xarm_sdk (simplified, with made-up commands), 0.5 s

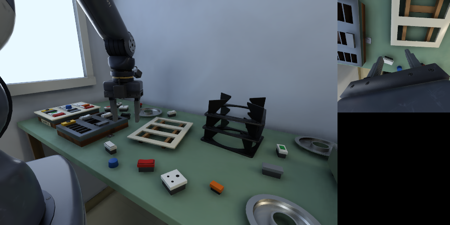R 342 248 898, 0 0 -100, 79 -61 0, 63. Base. Camera 181 -241 1085, 53 79 -32, 83 -56 1
arm.set_servo_cartesian([341.6, 247.9, 898.3, -179.9, -0.1, 52.5])
arm.set_gripper_position(485)
base.move(0.0, 0.0, 0.0)

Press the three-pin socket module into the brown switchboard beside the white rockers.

arm.set_servo_cartesian([352.3, 96.2, 888.6, -180.2, 0.2, 72.5])
base.move(-0.3, 0.1, 0.0)
